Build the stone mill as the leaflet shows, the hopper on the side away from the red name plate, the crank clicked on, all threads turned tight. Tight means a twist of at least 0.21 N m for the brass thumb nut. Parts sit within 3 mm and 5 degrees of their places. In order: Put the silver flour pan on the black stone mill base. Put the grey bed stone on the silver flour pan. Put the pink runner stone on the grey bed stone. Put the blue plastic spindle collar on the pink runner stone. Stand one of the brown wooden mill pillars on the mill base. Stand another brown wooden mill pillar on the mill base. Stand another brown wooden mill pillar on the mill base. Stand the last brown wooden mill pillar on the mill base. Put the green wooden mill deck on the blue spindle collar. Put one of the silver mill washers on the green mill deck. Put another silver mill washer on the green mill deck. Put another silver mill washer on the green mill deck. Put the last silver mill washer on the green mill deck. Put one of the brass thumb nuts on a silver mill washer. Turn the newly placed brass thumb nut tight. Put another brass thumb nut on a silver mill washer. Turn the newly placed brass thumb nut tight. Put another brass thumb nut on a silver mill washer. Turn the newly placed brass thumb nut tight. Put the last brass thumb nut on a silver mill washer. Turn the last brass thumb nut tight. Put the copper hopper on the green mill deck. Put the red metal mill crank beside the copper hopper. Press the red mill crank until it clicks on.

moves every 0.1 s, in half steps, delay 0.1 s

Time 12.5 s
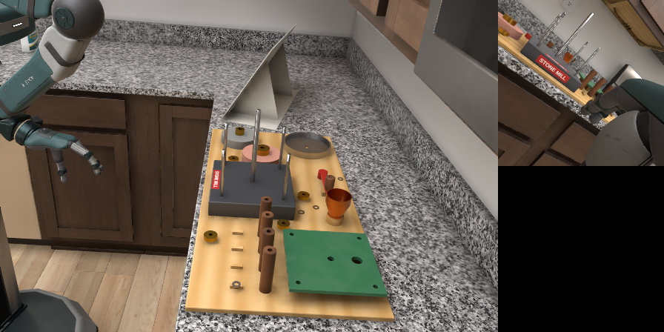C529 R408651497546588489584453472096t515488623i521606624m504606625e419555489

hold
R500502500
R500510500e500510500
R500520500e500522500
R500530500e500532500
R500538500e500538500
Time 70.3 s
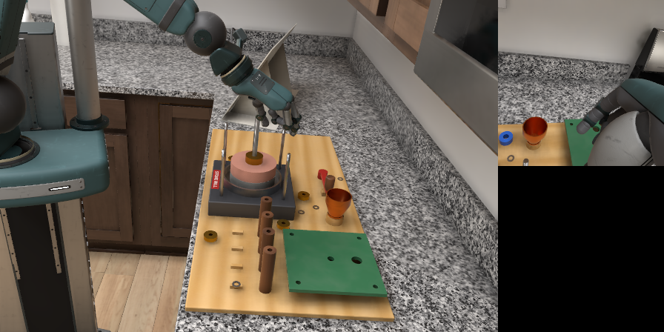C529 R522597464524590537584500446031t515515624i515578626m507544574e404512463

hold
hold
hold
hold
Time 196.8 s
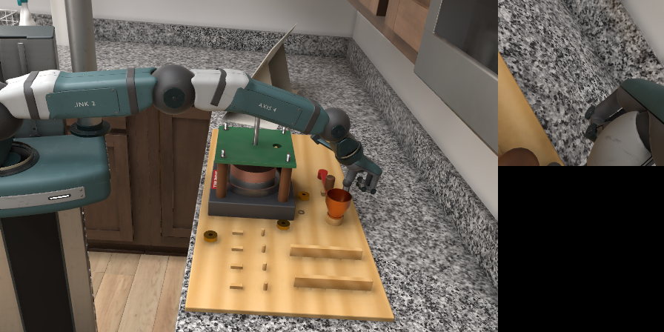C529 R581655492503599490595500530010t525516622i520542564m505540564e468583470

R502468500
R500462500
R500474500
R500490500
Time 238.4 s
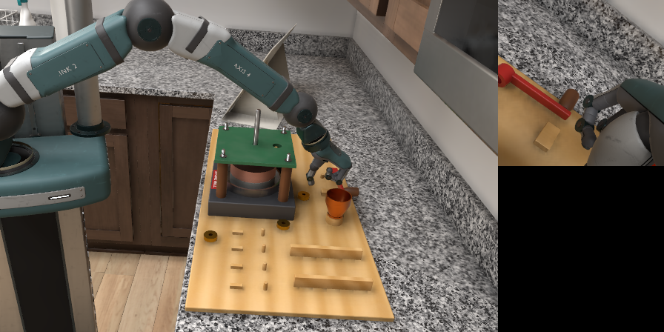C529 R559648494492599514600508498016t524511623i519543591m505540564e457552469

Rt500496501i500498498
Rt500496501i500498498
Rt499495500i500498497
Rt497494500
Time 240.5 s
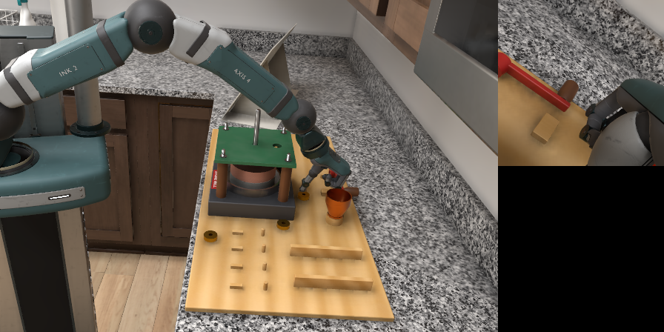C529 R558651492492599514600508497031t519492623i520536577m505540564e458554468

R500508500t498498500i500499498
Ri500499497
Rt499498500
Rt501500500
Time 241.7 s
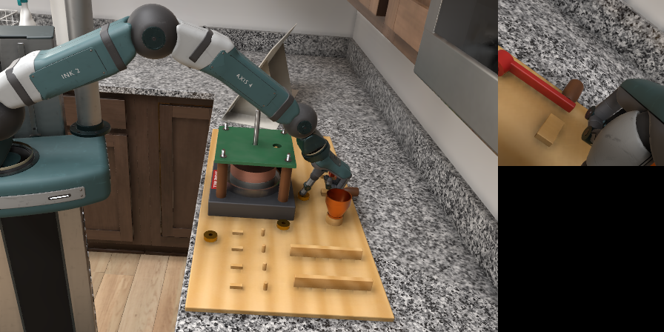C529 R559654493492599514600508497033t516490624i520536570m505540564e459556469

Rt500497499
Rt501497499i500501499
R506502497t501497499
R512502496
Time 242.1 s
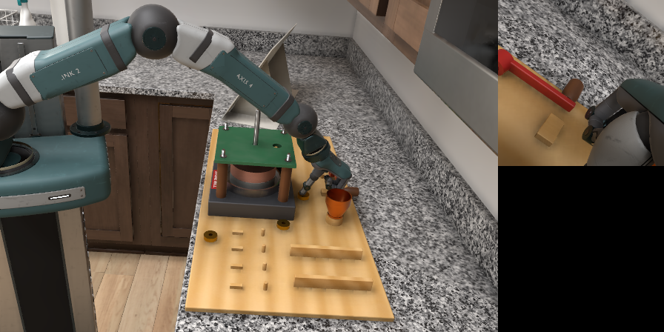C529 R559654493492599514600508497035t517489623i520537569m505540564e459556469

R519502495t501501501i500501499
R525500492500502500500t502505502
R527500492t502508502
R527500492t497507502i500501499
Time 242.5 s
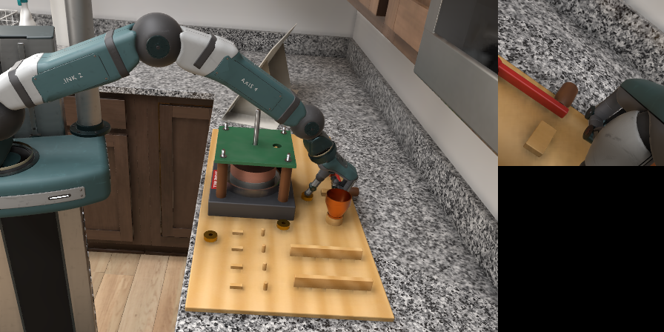C529 R564654492492599514600509496036t519488623i520538568m505540564e461559469

R527500492500502498500t493502500
R529502491t494498499
R529502491500502500500t496499499i500501499
R529502491500502500500t500499500
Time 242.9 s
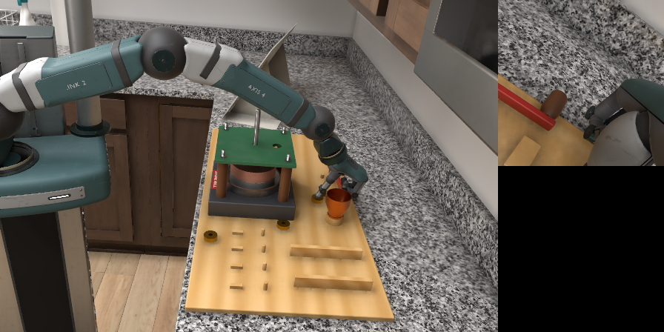C529 R569654490492599514599509495037t515488623i520539567m505540564e464565468

R527500492t503502500
R527500494500502498500t503504501i500501499
R527500494t498504501
R527500494t496498499
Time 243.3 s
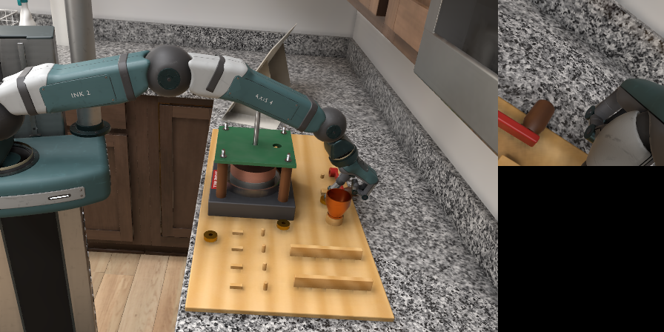C529 R575654489492599514599509494037t517488623i520540565m505540564e466573467

R523500494
R519500495500502498500t497498499i501501499
R512494496i500501499
R504484497i500501499
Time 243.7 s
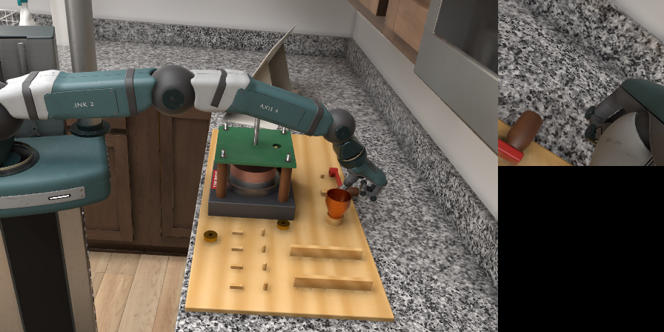C529 R580654488493599515599508493040t513485621i521541565m505540564e468583467

R500472498500500500500t501500500
R498466500t501500500
R500476500
hold
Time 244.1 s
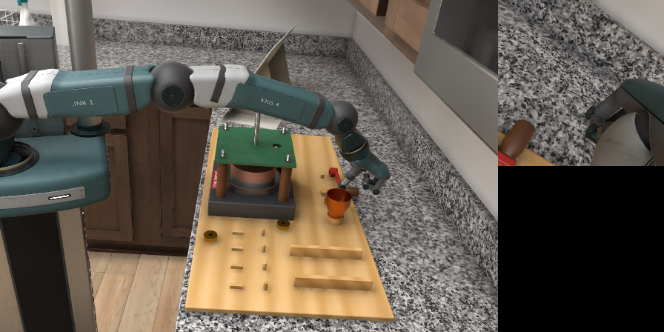C529 R580649488493599515599508493040t513486622i520542564m505540564e468581467

R500498500
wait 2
Ri500496509
Ri500499537m500501503
Rt501501501i499526558m501502506
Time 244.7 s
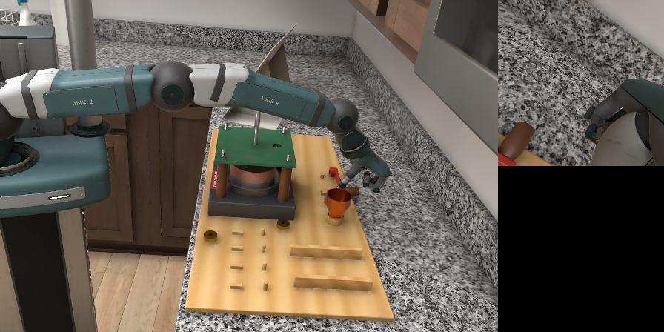C529 R580648488493599515599508493039t513486622i520540566m505540564e468581467

Rt502502501i497563549m501501507
Rt502502501i496563524m501501506
Ri495542501m500502505
hold
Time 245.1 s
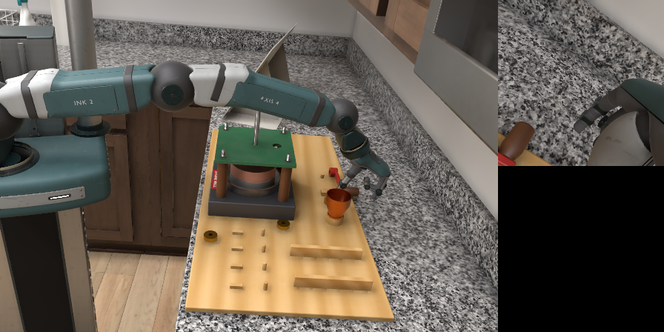C529 R580648488493599515599508493063t515487623i518590627m506541571e468581467

hold
hold
Rt500502501i500499500
R494498501t500517502i500489502
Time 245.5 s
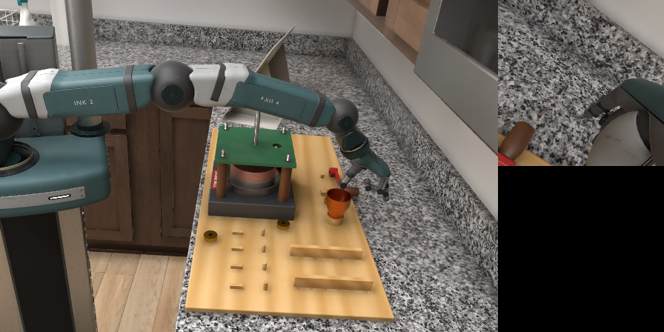C529 R580648488493599515599508493071t515488623i515605624m506543574e468581467

R486496500498498500500i500485501
R470490503496494499500i500485501
R454486505494490499500t500508499i500489500
R438482505494486499500t500509499i500488500
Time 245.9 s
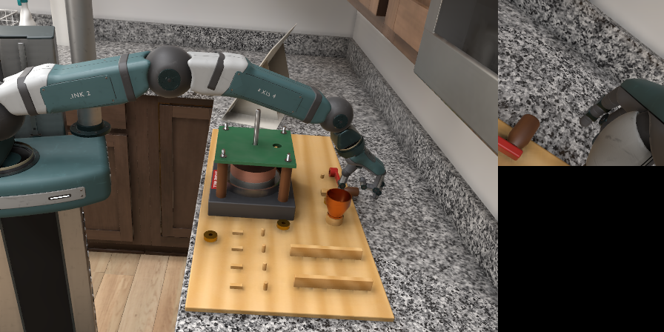C529 R576647488493599513600508496046t515505625i515589625m506543574e466573467

R430484507492484499500t500511500i500489500
R432490506492484499500t500507500i500493500
R440498505494488501500t500505500m500500499
R460506504496492501500t500501500i500496500m500501500
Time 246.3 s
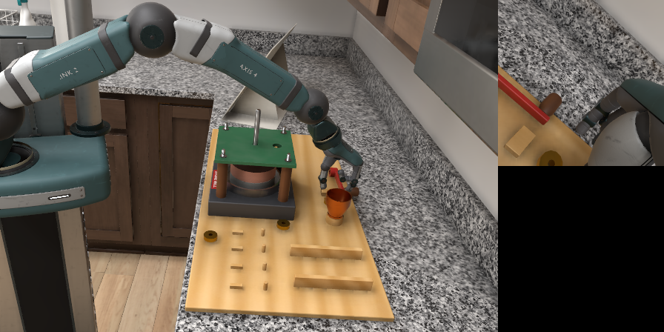C529 R562644489493600506600506506031t515515625i515577626m506543574e459555467

R478510503498494500500t500502500
R490510502t500504500
Rt500503500i500497500
Rt500507499i500493499m500500497
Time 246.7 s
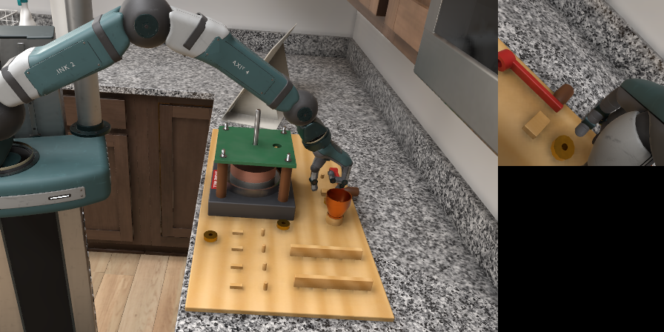C529 R558646490493600505599506509027t515517624i515574626m506544574e456550468

Rt500501500i499500500m500499500
Ri500502500
R500500500500500500500m500500502
hold
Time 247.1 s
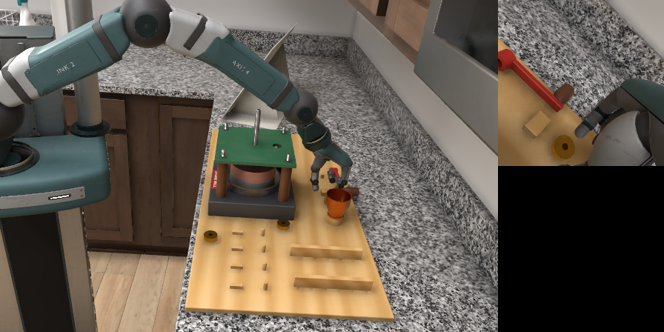C529 R558646490493600505599507509023t515520624i515573625m506543574e456550468

hold
R506508499
R512518500
R516530500
R516536500
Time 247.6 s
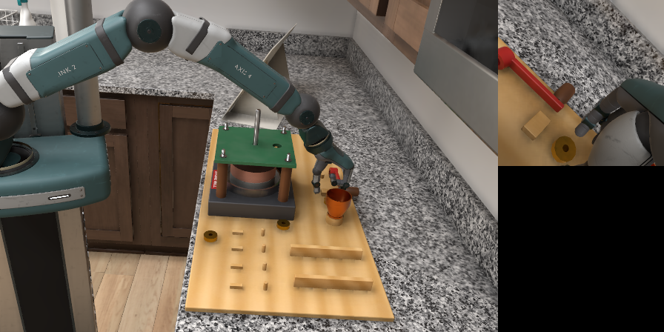C529 R560649490493600505599507509024t515520624i515574625m506544575e458552468

R512530500
R504520499
hold
hold
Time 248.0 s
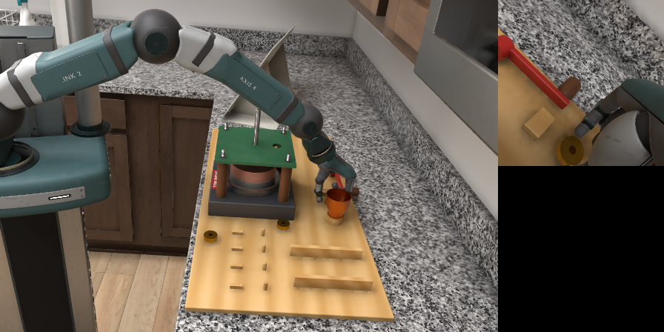C529 R562654490493600504599507509024t515520624i515574625m506544575e460558468

R500500500
R500500500500500502500
hold
hold
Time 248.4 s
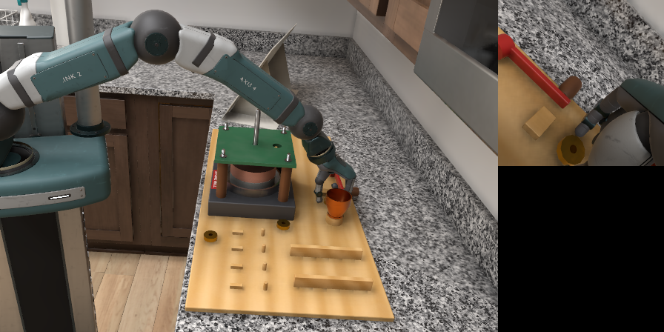C529 R562654490492600504599507509024t515520624i515574625m506544575e461558468

Rt500506500i500495500
hold
Ri500495500
Rt500505500i500495500
Rt500504500i500495500
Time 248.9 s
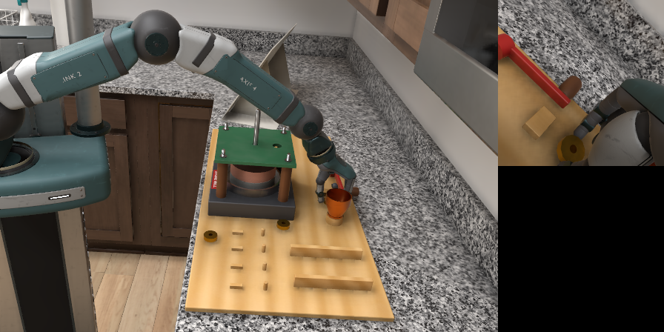C529 R562654490492600504599508509017t515525624i515570625m506544575e461558468

Rt500500499i500499500
Rt500504499i500495499m500500499
Rt501509498i501491498m500500497
Rt501512497i501488496
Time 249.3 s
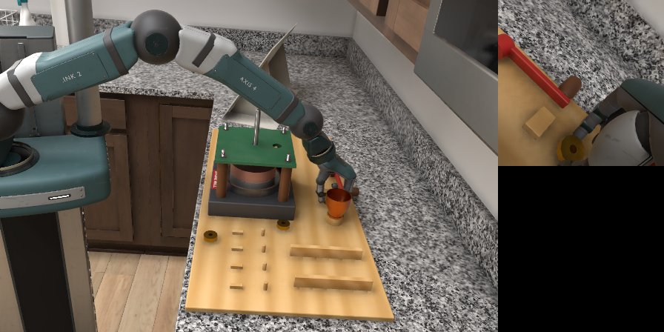C529 R562654490492600504599508509015t515525624i515568626m506544574e461558468

Ri501489497m500500497
Rt501513497i502488497m500500497
Ri502489497m500500497
Rm500500497
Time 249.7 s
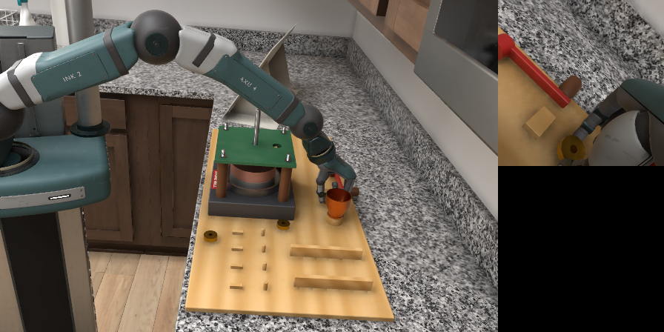C529 R562654490492600504599508509013t515527624i515566625m506544571e461558468

Rm500500497
R500490500
R500476500m500500497
R498454502500500498500
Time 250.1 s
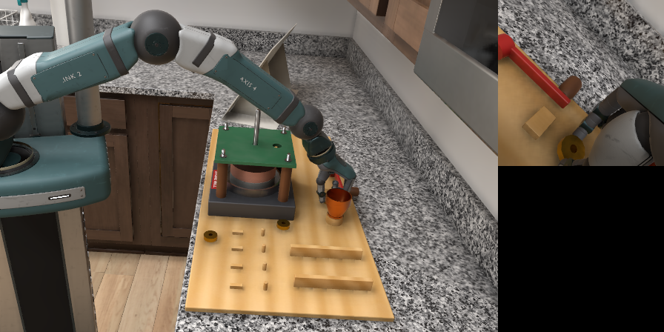C529 R562654490492600504599508509013t515527624i516566625m507544567e460558468

R499434504t502512497m500500497
R497414505500500500500
R495400505
R482398513500498500500m500501499
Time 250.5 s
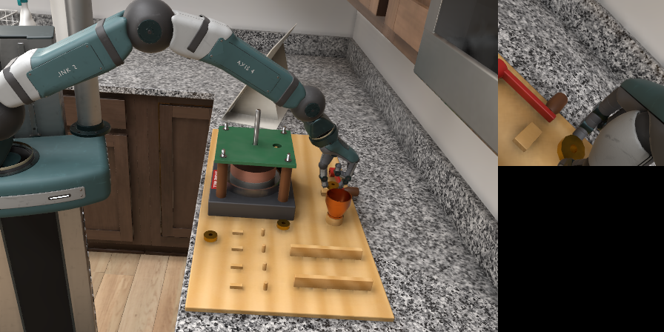C529 R561641490493600505599507509013t515527624i516566625m507544564e457551468

R467404525500494500500
R451416538500492500500
R438428544500490500500
R431434549500490502500
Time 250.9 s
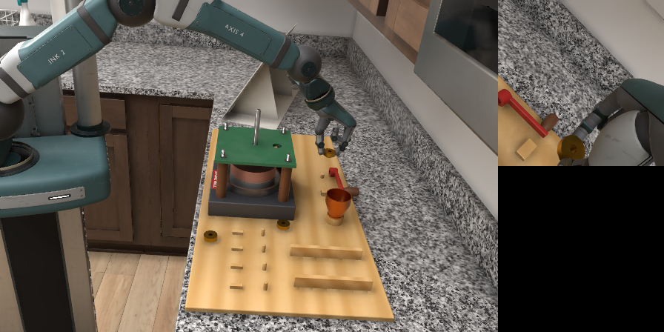C529 R555621495493600504599506513013t515527624i516566625m507545563e448540468

R429438551500488502500
R429448553500488502500
R431460551500488502500
R442486545500490502500
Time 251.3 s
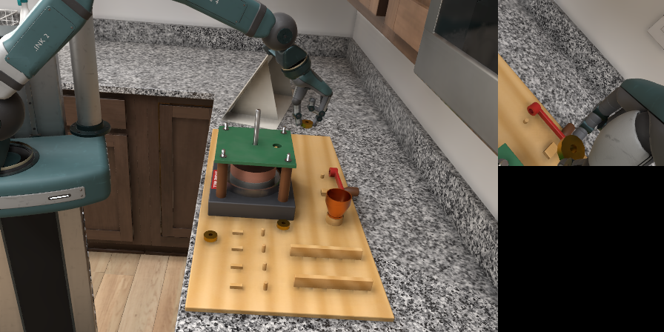C529 R541609505493600504598506520013t515527624i516566625m507545563e436528470

R457512535500492500500
R473524522
R486518512500498500500
R493510505
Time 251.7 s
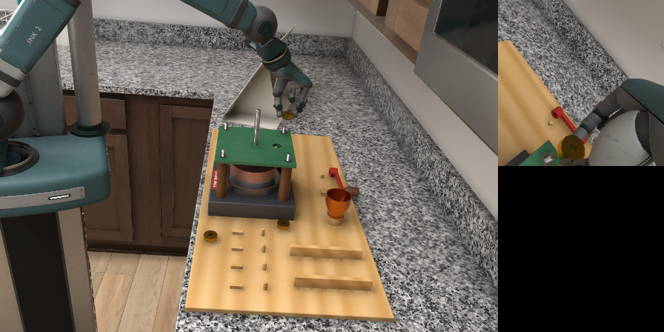C529 R531609512492600503596506526013t515527624i516566625m507545563e430524471

hold
hold
hold
R500506502
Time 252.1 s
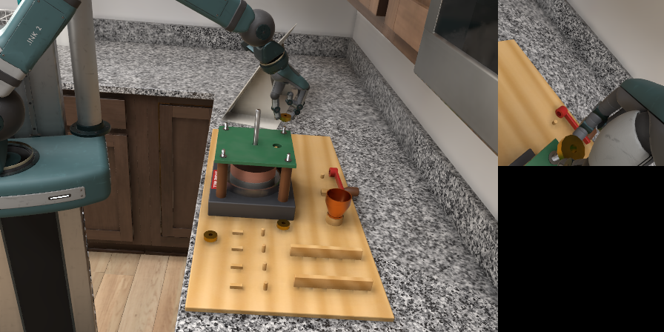C529 R531610513492600503596507526013t515527624i516566625m507545563e430525472

R500514502500500502500
R502518502
R502518500
R500514500
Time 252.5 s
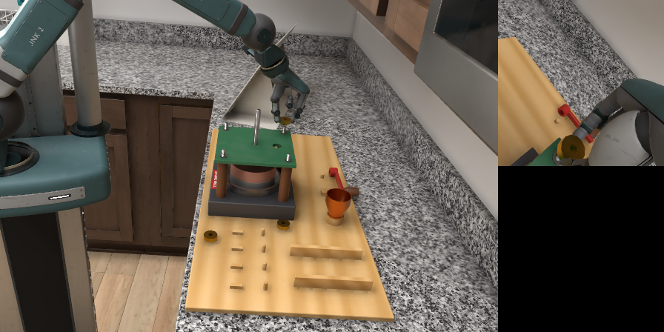C529 R531613513491600503596507526013t515527624i516566625m507545563e431525472

R498510498
R500506500
R500502500
hold
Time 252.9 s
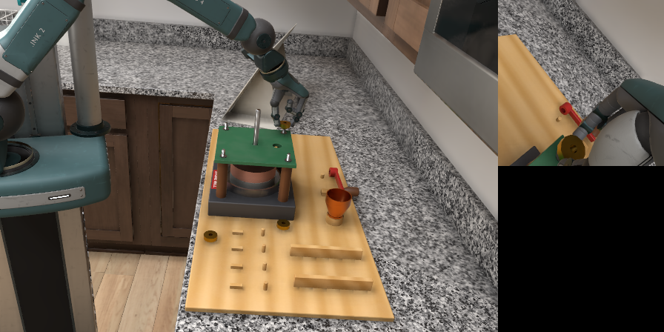C529 R531615513491600503596507526013t515527624i516566625m507545563e432526473

hold
R498504500t503512497
R500508500
R500510500
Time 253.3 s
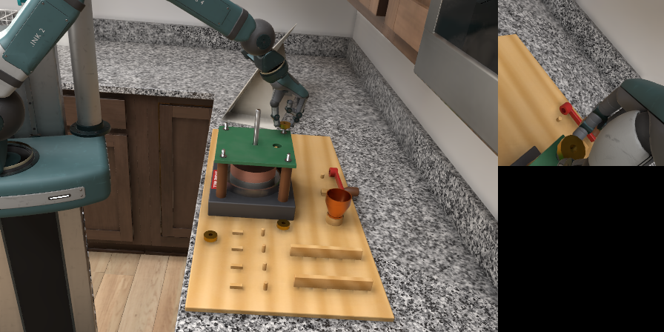C529 R531616513491600503596507526013t515527624i516566625m507545563e432526473

R500508500
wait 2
Rt502509498i501492498
Rt501503499i500497499
Rt500499500i500501500
Rt500497500i500503500
Rt500497500i500503500
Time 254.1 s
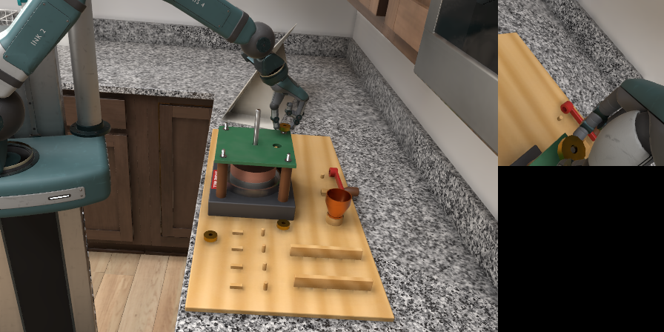C529 R531617513492600503596507526016t515526624i515567625m507545563e433527473

hold
Rt500498500m500499502
Ri500501500m500499506
R498500498500498498500m500498507
R498498498497494494500m500499507
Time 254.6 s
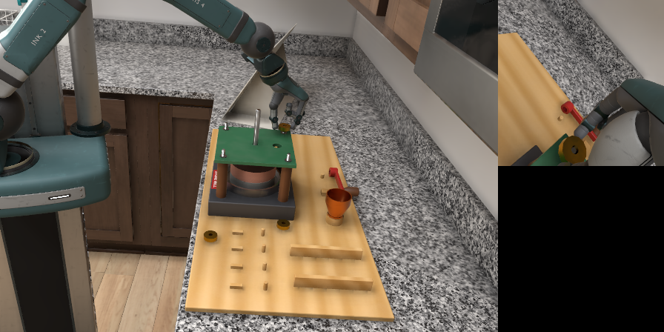C529 R531617513491600503596507526019t515523624i515570625m507544565e433527473

R496494499497490490500i500501500m500500505
R496496501496490488500m500501504
R496498501496490488500
R491500497
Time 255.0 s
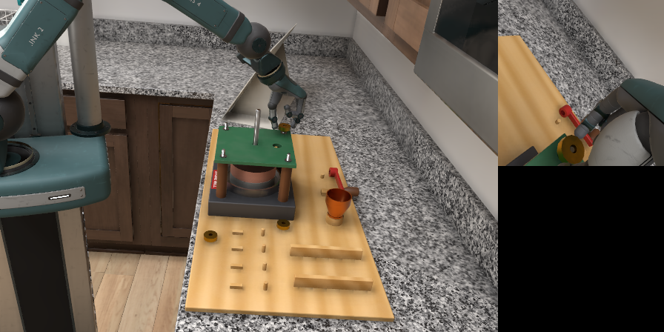C529 R531617513496600501595503531019t515523624i515571625m507543572e431525472

R484502490
R487502468500504500500
R496502450500508500500i500497500
R532500471500508500500i500494500
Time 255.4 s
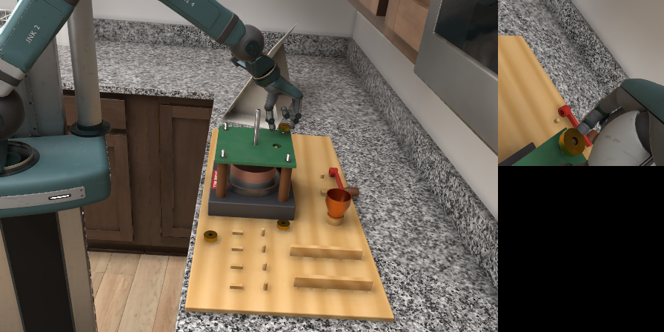C529 R529617510500600500594500533022t515523624i515576626m507544574e429523471

R558498509500502500500
R534502537500496500500i500499500
R489502548500492500500
R472496557500488500500i500501500
